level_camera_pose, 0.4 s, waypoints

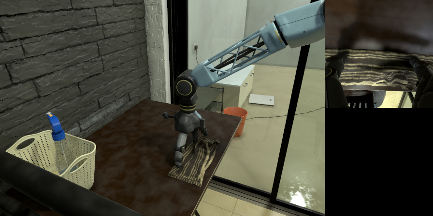R 73 552 762, 0 100 1, 48 -1 88, 143, tips 0 -84 176, 30 125 157, 0 82 178, -30 125 157. Camera 1299, -2 43 90, 100 5 0
R518638440500600501548499588143t500500500i500500500m500500500r500500500

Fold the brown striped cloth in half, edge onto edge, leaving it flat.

R519639440500600501547499588142
